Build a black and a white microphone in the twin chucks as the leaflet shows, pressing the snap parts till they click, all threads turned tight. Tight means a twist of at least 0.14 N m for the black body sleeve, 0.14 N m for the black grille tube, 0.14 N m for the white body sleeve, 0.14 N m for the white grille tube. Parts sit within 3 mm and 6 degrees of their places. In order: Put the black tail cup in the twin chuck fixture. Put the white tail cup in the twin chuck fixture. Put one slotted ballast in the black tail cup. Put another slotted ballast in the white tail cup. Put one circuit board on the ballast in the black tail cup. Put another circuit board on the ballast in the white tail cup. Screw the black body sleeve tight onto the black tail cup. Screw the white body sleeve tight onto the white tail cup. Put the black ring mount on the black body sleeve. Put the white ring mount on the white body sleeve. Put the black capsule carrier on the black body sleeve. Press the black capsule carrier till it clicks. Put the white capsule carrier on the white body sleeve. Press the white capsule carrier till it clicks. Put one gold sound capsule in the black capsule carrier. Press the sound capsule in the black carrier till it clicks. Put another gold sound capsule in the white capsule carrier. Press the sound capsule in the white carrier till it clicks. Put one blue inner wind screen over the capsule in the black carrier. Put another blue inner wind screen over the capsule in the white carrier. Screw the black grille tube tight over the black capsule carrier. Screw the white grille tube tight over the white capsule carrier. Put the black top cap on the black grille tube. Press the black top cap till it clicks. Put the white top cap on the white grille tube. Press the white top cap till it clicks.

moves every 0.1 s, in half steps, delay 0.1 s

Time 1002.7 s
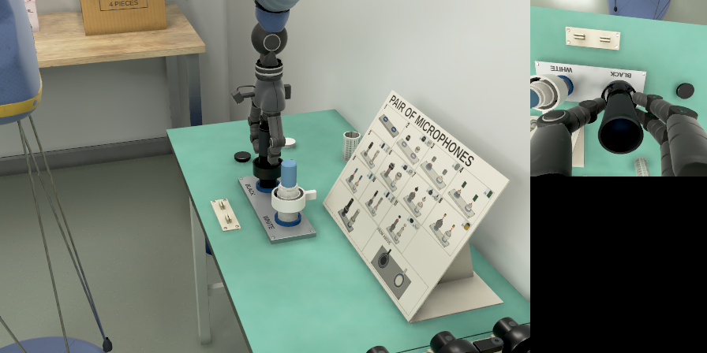C529 R502665586500600500452500588043t500467677i515532678m485532679e512535489

R498498502502404500500
R500496502502406498500
R498498502500406498500e500484510
R497498504500406500500
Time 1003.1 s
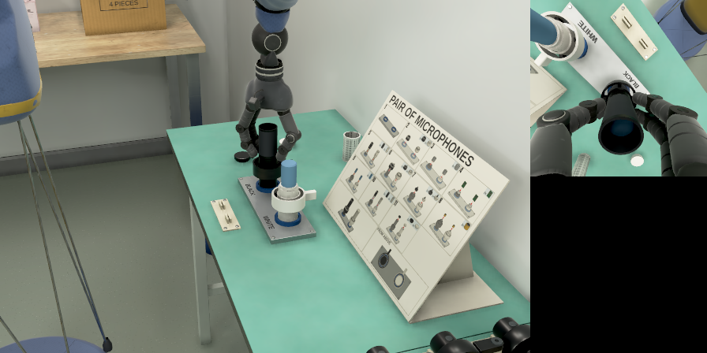C529 R502665586500600500406500534043t500467677i515532678m485532679e512531491

R497496504500406500500e500480510
R498496502500404500500
R497496504502404500500
R498498502502406500500e499484506
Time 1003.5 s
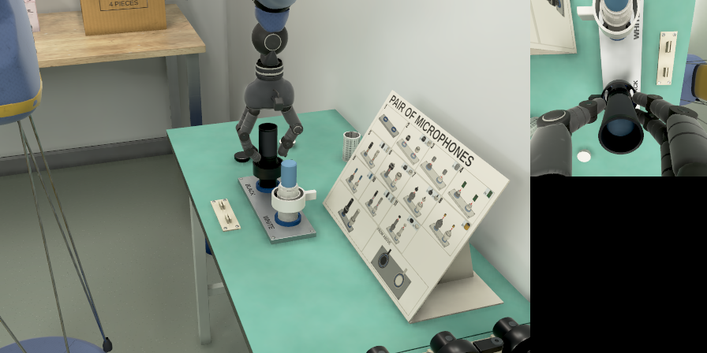C529 R502665587500600500407499463043t500467677i515532678m485532679e512527493

R498496502502406498500
R495496503500406498500e500480512
R496498501500404500500
R495496503500404500500e499480508
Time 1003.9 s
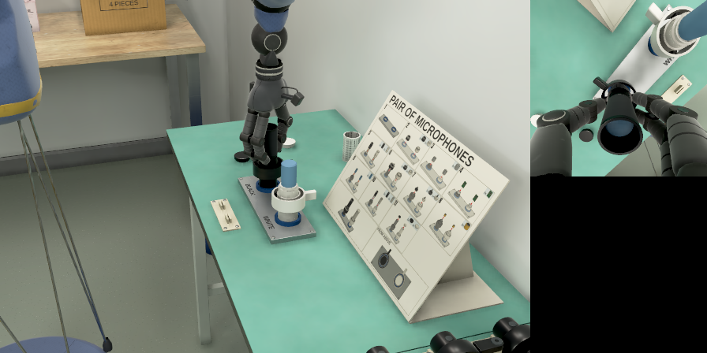C529 R502665587500600500455500411043t500467677i515532678m485532679e512522496

R496498501502406500500
R496498501502406500500e498482512
R496496499500406500500
R496496501500406500500
